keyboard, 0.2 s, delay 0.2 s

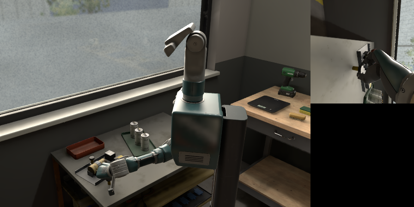R -220 944 1240, 16 77 62, -97 0 24, 11, tips 15 29 124, 15 66 125, 7 45 63, -10 42 56, -22 41 51. Base. Camera 1800, 0 39 92, 100 -1 0

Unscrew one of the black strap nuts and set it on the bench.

> x11 thumb 0 -3 2 index 0 2 1
